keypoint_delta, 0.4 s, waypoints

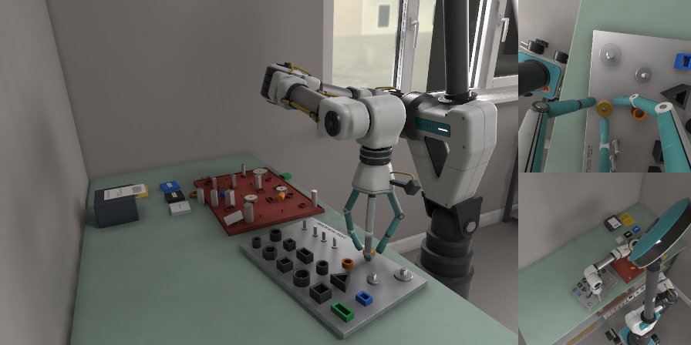R 216 427 648, 0 100 0, -99 0 -16, 32, tips 0 -23 199, 20 11 200, -20 11 199. Base. Camera 1301, -2 34 94, 100 5 0

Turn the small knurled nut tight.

R500500500463500538537500463t500503500i497499500m502499500 B500500500
